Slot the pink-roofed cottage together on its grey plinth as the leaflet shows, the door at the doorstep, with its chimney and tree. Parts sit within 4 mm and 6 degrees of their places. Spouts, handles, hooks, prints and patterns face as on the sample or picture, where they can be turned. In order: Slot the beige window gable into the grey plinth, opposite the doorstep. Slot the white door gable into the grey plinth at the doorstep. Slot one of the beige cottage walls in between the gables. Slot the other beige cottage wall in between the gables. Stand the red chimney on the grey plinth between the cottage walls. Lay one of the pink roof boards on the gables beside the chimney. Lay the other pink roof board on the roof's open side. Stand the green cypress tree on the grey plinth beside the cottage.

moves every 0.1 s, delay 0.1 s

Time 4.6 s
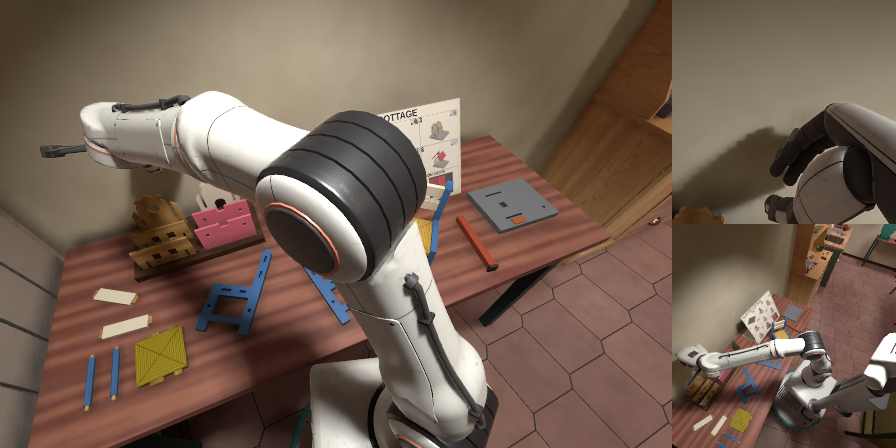C551 R390619395478594526476469592022t521545676i533588678m509588678r486557594l470555585e501543293

R475516496499495493500
R476515497499495494500
R480513497499496495500
R483511497499497496500
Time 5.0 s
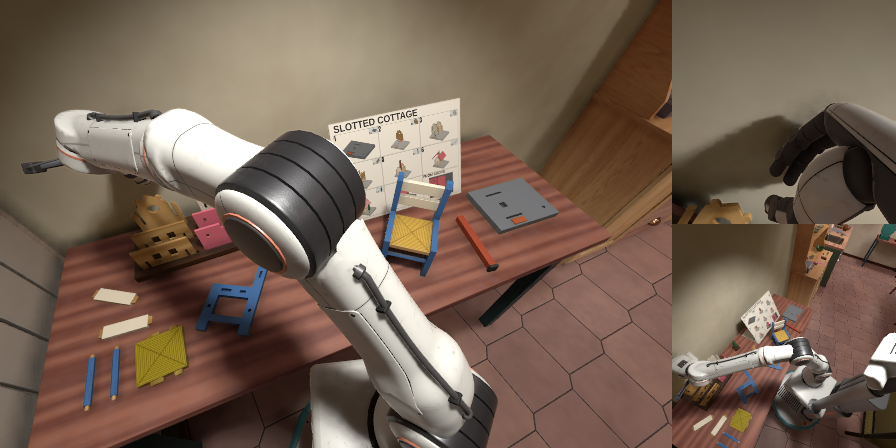C551 R380626393487597522466474591022t521545676i533588678m509588678r486557594l470555585e491550297

R486509497499497496500
R489507497499497497500
R494504498
R498500499500500500500
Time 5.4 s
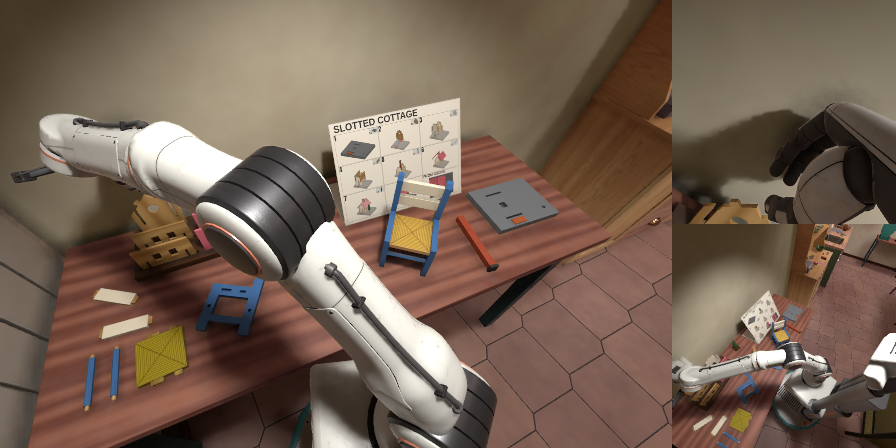C551 R375630392491597521462478590022t521545676i533588678m509588678r486557594l470555585e486555299

R501499499500500500500
hold
hold
hold
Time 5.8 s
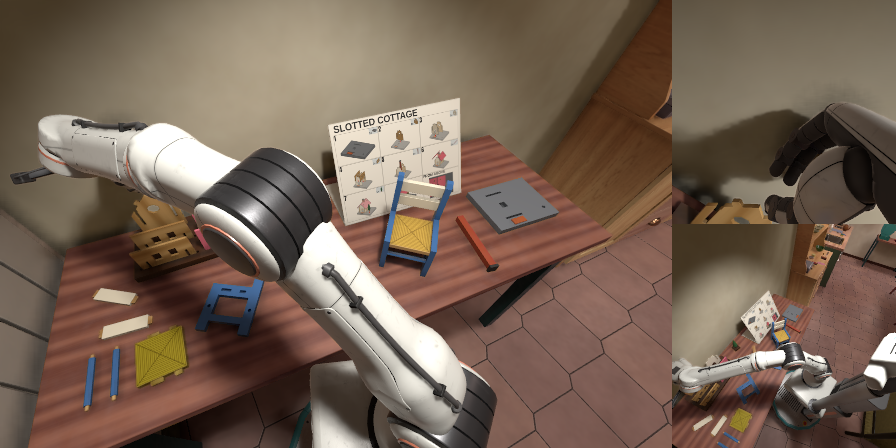C551 R375630392491597520462478590022t521545676i533588678m509588678r486557594l470555585e486555299

R501498500
R502497499
R502497499
hold
hold
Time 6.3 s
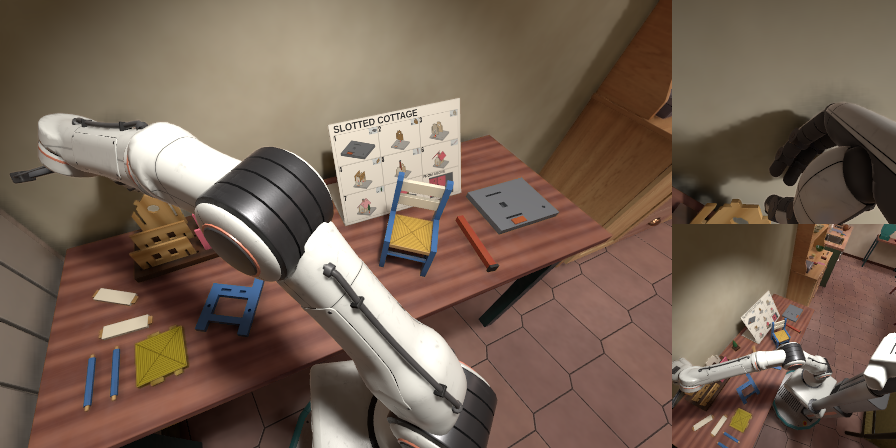C551 R375629392491597520462478590022t521545676i533588678m509588678r486557594l470555585e486555299

hold
R501504494501499500500
R501511490501498500500
R501517490500498500500
R502519493500498500500
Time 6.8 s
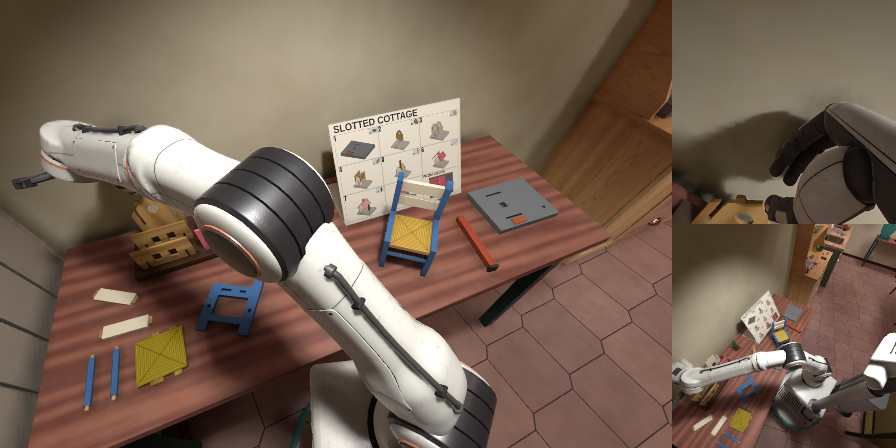C551 R375633390491597521460477589022t521545676i533588678m509588678r486557594l470555585e486554298

R501521496
R501519498
R501517499
R501513499
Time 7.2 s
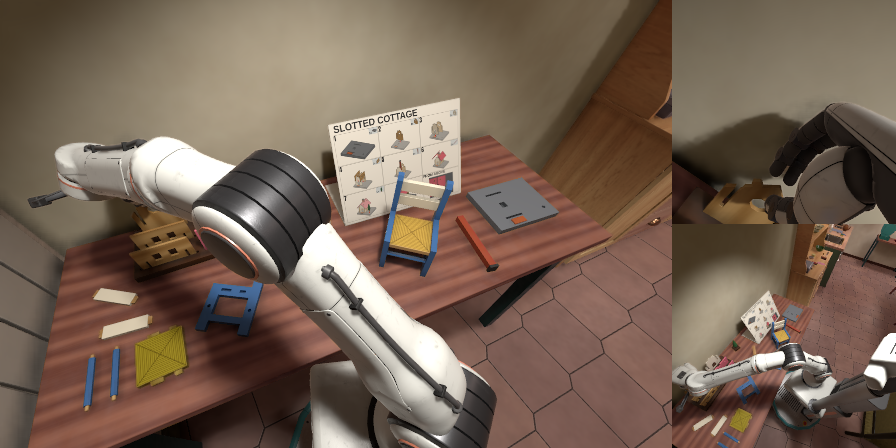C551 R375643389491597521459477588022t521545676i533588678m509588678r486557594l470555585e485555299

R502507499
R501501499
R501498499
hold
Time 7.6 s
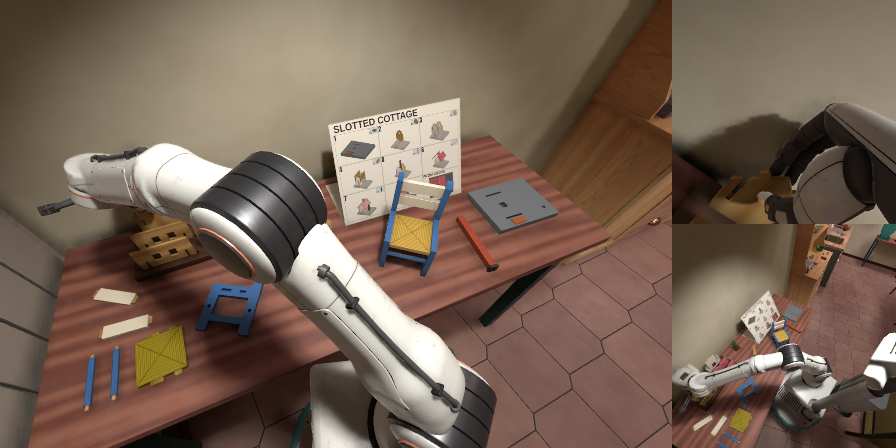C551 R375645388491597521459477588022t521545676i533588678m509588678r486557594l470555585e484556299

Rt500502500i500498500m500498500
Rt500505500i500496500m500495500
Ri500495500
Rt500504500i500495500m500495500
Rt500503500i500495500m500495500
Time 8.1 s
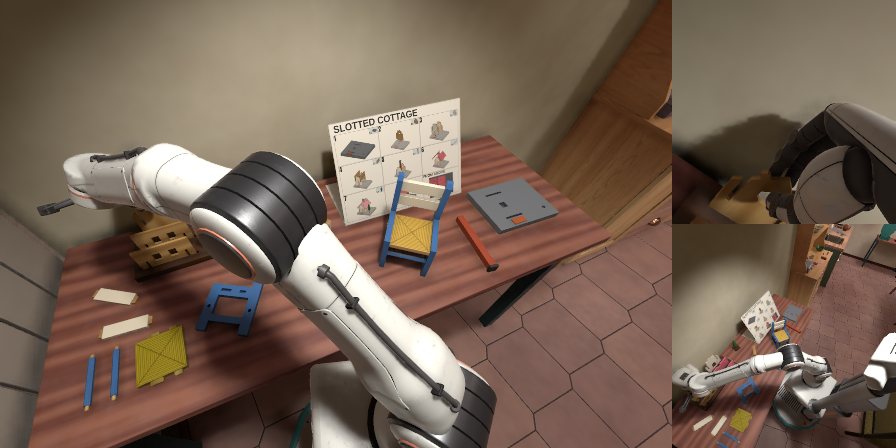C551 R375645388491597521459477588013t521550676i533583678m509583678r486557594l470555585e484556299

Rt500503500i500495500m500495500
Rt500503500i500495500m500495500
Rt500504500i500495500m500495500
Rt500504500i500495500m500495500
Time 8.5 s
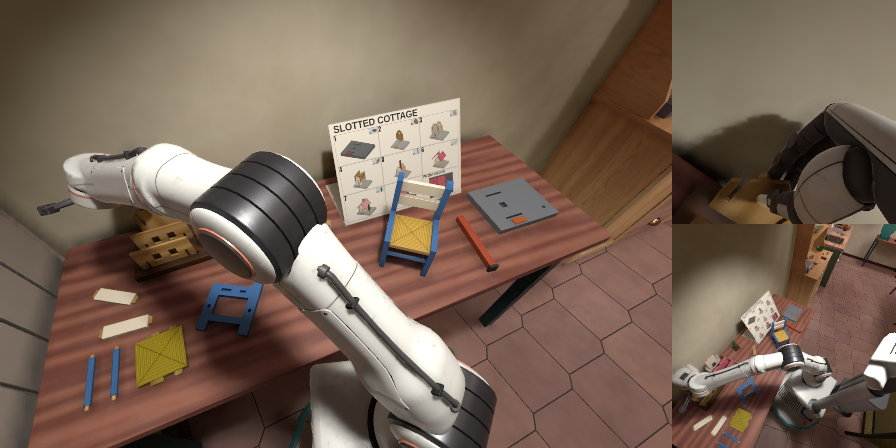C551 R375645388491597521459477588004t521552677i534577679m509577678r486557594l470555585e484556299

Rt500502499i500498499m500499499r500500499
Rt501509497i499496498m500497498r500500497l500501497
Rt502515495i498494497m500495496r500500496l501500496
R501498499t502516494m500494496r500500496l501501496
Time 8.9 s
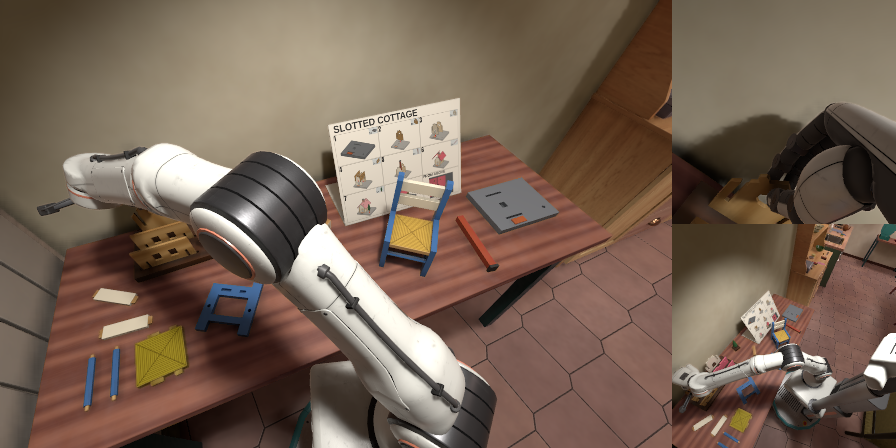C551 R375645388491597521459477588002t521554676i534577678m509577678r486557591l470556582e484556299

R501493499t502516495i498492497m499493497r500500496l501501496
R501487500r500500496l501501496
R501482500t501514496r500501496
R502480499r500501496l500501497
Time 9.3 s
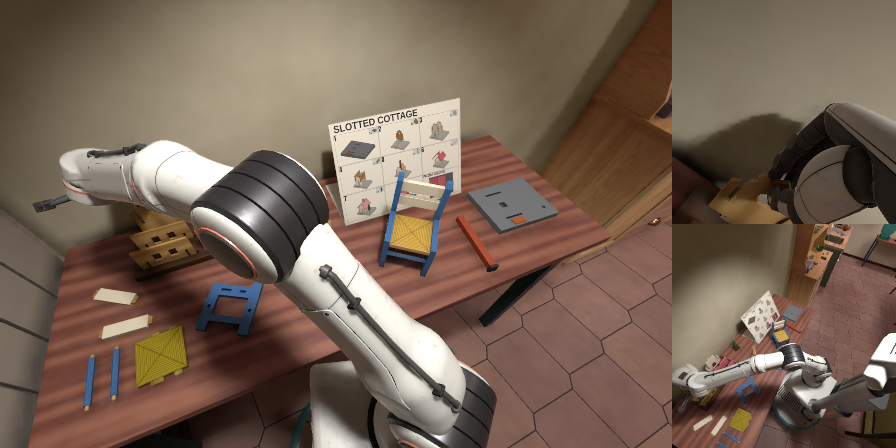C551 R375641389491597521459477588001t521554676i533577678m508576678r486557586l470557578e485555299

R502474499t502515495r500501496l500501497
R501467499
R501463499r499501496l500501497
R501465498
